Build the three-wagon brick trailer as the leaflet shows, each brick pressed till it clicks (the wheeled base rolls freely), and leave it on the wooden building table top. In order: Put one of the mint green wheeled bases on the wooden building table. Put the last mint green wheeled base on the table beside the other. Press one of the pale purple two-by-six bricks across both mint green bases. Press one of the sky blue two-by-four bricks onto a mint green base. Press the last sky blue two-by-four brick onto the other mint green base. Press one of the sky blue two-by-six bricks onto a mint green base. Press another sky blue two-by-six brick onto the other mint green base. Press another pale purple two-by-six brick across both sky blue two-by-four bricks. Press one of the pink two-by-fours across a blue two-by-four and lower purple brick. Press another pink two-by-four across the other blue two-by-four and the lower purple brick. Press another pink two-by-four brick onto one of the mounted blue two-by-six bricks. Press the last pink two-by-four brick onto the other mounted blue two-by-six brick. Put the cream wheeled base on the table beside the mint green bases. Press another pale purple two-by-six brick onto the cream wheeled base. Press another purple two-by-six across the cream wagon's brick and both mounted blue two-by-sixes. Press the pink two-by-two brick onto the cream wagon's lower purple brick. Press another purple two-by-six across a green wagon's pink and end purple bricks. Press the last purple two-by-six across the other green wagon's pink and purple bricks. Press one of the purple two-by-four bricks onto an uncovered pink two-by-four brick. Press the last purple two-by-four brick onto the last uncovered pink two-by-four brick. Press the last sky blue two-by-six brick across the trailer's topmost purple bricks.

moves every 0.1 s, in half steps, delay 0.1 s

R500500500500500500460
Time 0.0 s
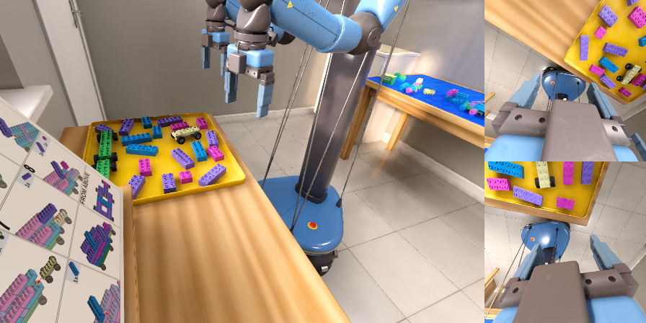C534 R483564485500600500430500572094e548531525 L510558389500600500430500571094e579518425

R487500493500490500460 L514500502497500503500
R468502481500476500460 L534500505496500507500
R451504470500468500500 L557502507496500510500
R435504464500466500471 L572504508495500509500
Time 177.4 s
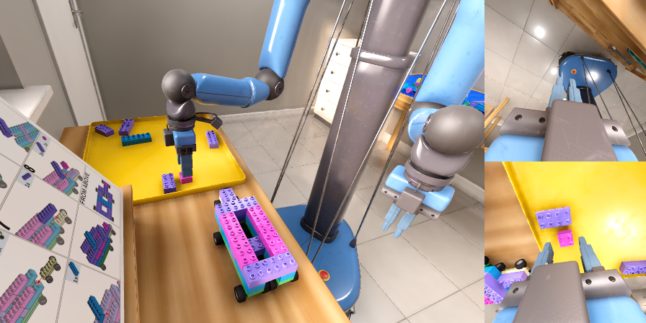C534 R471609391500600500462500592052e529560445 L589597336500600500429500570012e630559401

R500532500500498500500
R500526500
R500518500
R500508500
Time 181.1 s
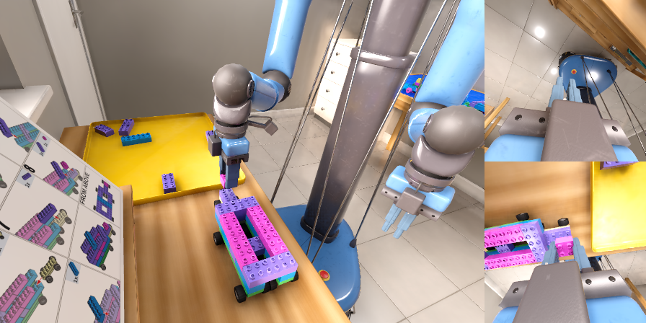C534 R503596367500600500461500592030e533559437 L589597336500600500429500570012e630559401

hold
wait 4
R501520499
R501536499
R501532499
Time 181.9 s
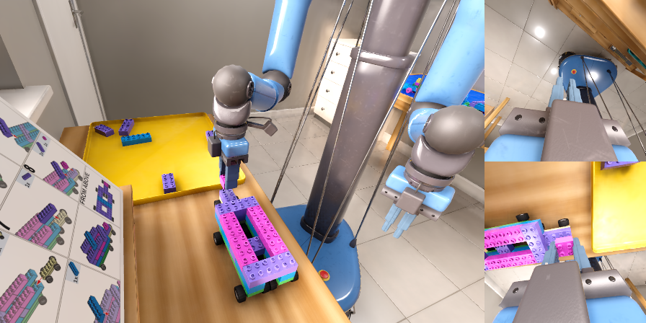C534 R503600366500600501461500592030e533559438 L589597336500600500429500570012e630559401

R500518500
R500510500
R497506500
R499510501
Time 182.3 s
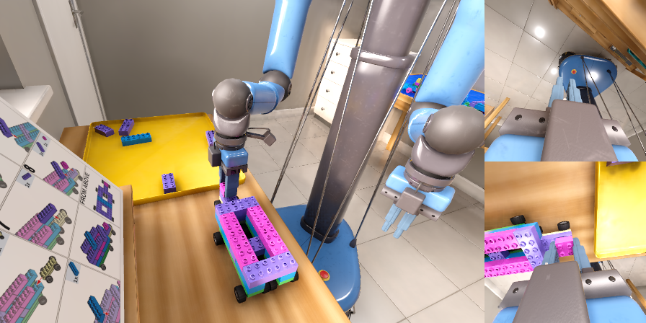C534 R503602366500600500461500592030e533559438 L589597336500600500429500570012e630559401

R500516503
R501520504501500499500
R503520506
R503520506
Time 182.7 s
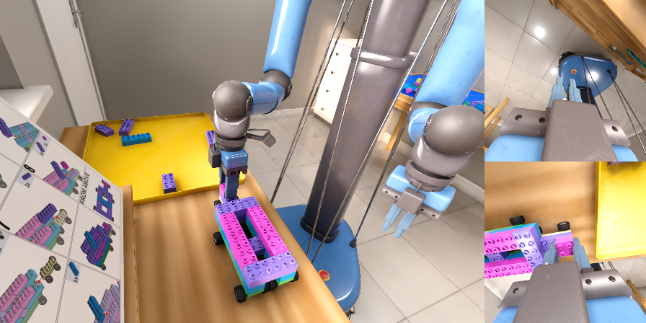C534 R503603366500600500461500592030e533559438 L589597336500600500429500570012e630558401

hold
hold
hold
hold
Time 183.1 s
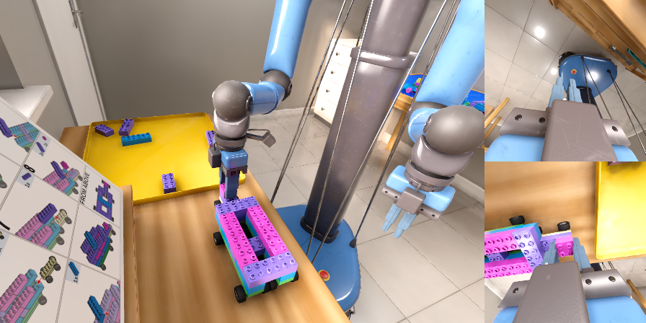C534 R503603366500600500461500592030e533559438 L589597336500600500429500570012e630559401

R500510503
R500502500500500500510
R500500500
hold
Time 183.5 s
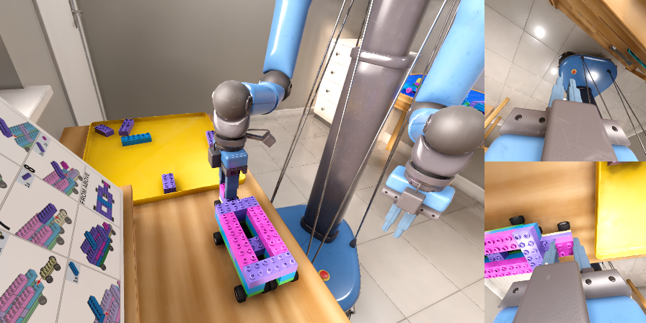C534 R503603366500600500461500592030e533559438 L589597336500600500429500570012e630559401

hold
hold
hold
R500496500
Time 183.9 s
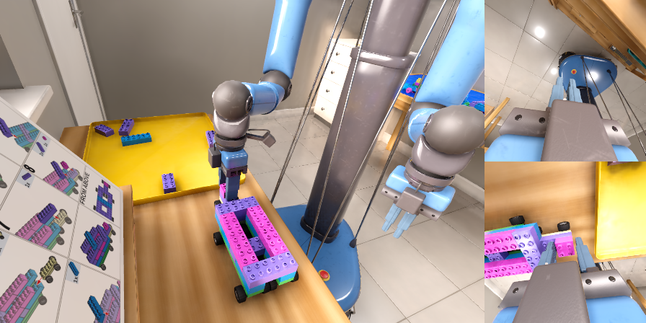C534 R503603366500600500461500592040e533559438 L589597336500600500429500570012e630559401

R500480500
R497462503500500500512
R479458516494498503500
R458462534489496506500
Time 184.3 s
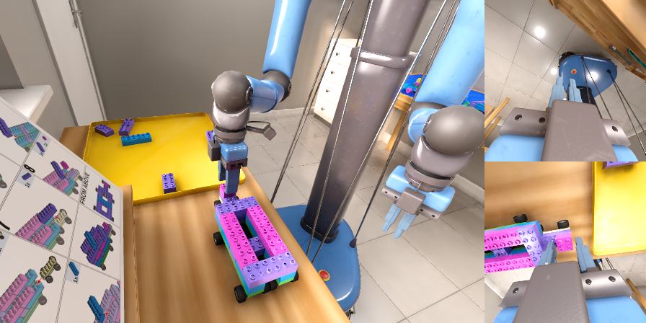C534 R501597368499600498460502592044e533559439 L589597336500600500429500570012e630559401

R441474552489492509500
R430484560489486511500
R426492565490484513500
R426496565495482514500
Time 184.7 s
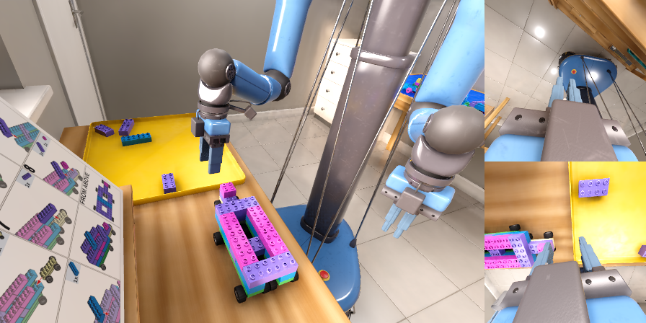C534 R486592380492599489452506587052e535561448 L589597336500600500429500570012e630559401

R426500565497478517500
R427502566500474517500
R427504566503472517500
R424504566504472516500
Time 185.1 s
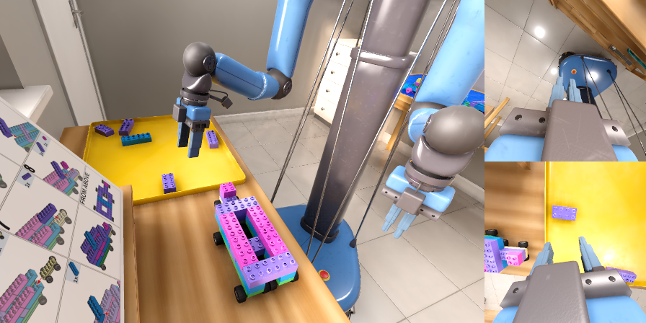C534 R468593397482597485433499575052e537561453 L589597336500600500429500570012e630559401

R426506567507470515500
R426506567510468515500
R426508567514468514500
R427510569516468513500
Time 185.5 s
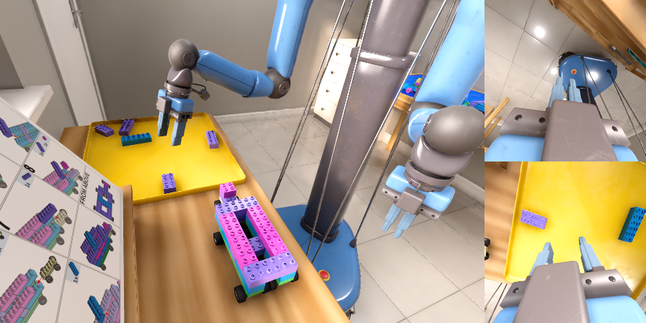C534 R451594412476596487418487556052e534561453 L589597336500600500429500570012e630559401

R427510569517466508500
R429510567517466505500
R429510567517468503500
R429512567516468501500
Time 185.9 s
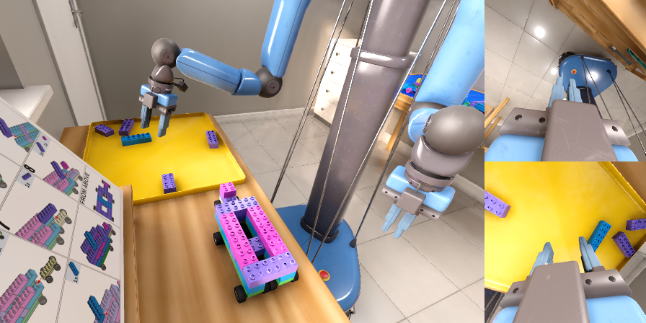C534 R438596425476597492408480534052e526560452 L589597336500600500429500570012e630559401

R429514567516470498500
R430514569516470496500
R432514567513472493500
R432514567511474491500
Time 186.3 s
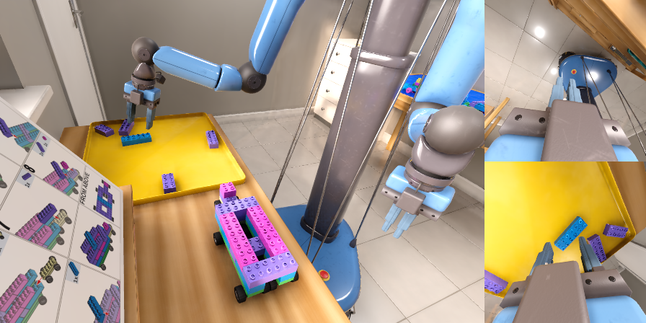C534 R422600441480598497402481510052e511556453 L589597336500600500429500570012e630559401

R433516566510476490500
R440516562507480487500
R448514553505484486500
R458512543504486487500
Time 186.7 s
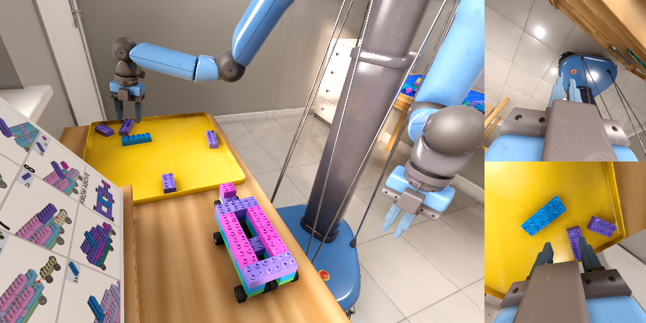C534 R407604456492600500401492491052e494548456 L589597336500600500429500570012e630559401

R468512533501490487500
R476512524500494486500
R489506514
R499500504501500499500
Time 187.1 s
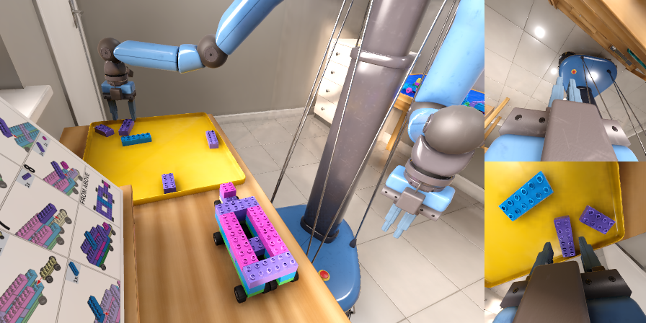C534 R403606460500600499401500487052e483541458 L589597336500600500429500570012e630559401

hold
hold
hold
hold
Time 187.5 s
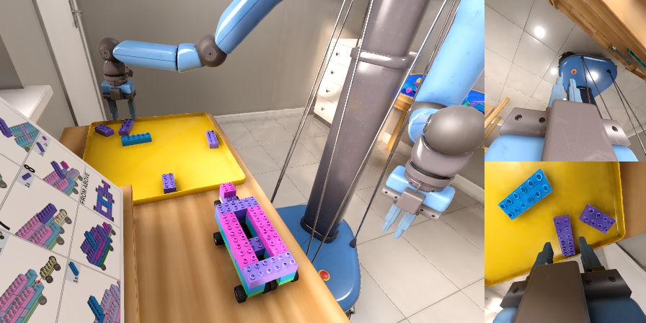C534 R403606460500600500401500487052e483541458 L589597336500600500429500570012e630559401

hold
R499514499
R500526497
R501532499
R500534500
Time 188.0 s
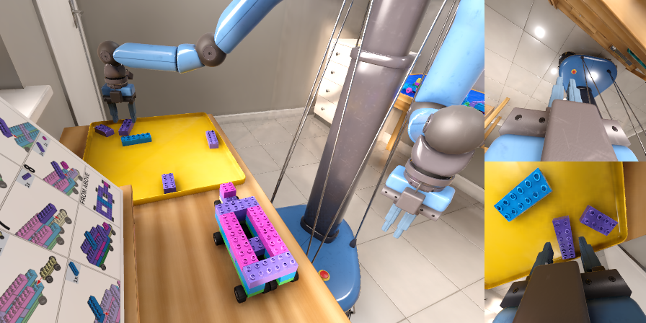C534 R403611460500600500401500487052e482540458 L589597336500600500429500570012e630559401

R500528500
R500518500
R500508500
R500502500
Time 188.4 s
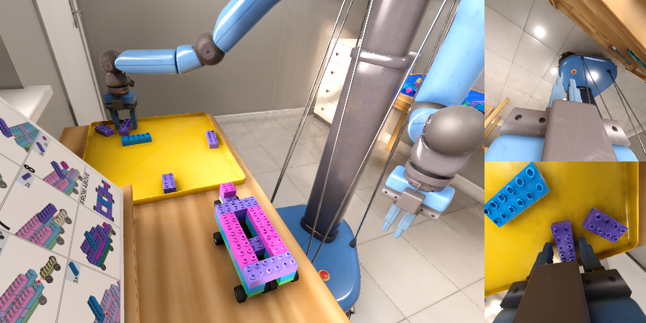C534 R403615460500600500401500487052e481539458 L589597336500600500429500570012e630559401

hold
R500498500500500500460
R500498500500500500460
R500500500500500500460
hold
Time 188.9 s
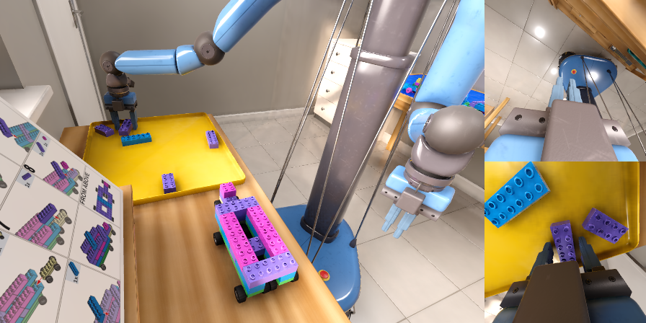C534 R403616460500600500401500487042e481539458 L589597336500600500429500570012e630559401

R500500500500500500460
R500498500500500500465
hold
hold
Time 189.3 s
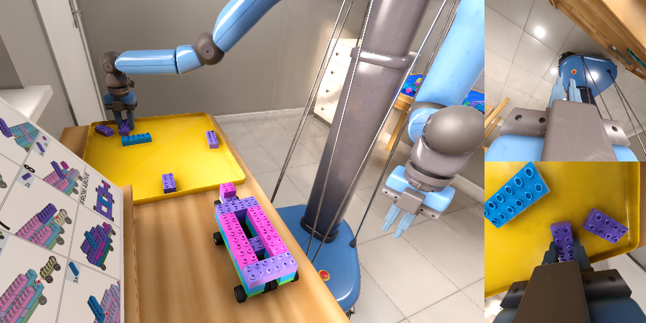C534 R403615460500600500401500487031e481539458 L589597336500600500429500570012e630559401

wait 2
R500482500
R500466500
R500460500
R504462496
